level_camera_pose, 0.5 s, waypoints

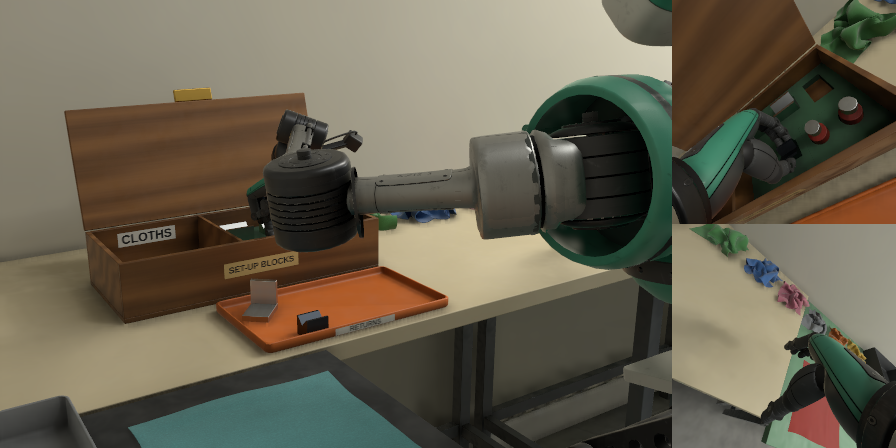R 564 300 1347, 0 100 0, -50 0 87, 96, tips 15 -12 123, 21 106 124, 4 106 125, -13 107 122, -28 104 102. L -93 366 1216, 0 100 1, 51 0 -86, 22, tips 15 -28 124, 24 -65 125, 6 -65 125, -10 -42 56, -22 -42 51. Base. Camera 434, 0 27 96, 100 1 0
R641575587500600500450500587096t500500500i500500500m500500500r500500500l500500500 L477591554500600501551500414022t500500500i500500500m500500500r500500500l500500500 B500500500

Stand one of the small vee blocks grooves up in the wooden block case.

L477591554500600501551501414025t500502500i500498500m500499500r501501500l501501501 B500500499
